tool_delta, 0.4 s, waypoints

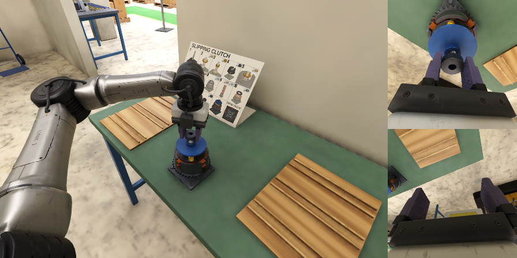R 320 177 109, 0 100 0, 52 0 -86, 94. L -9 386 428, 1 100 0, 97 -1 -25, 37. Base. Camera 569, 0 65 76, 100 0 0

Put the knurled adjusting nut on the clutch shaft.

R500500500 L502500510500500500464 B500500500
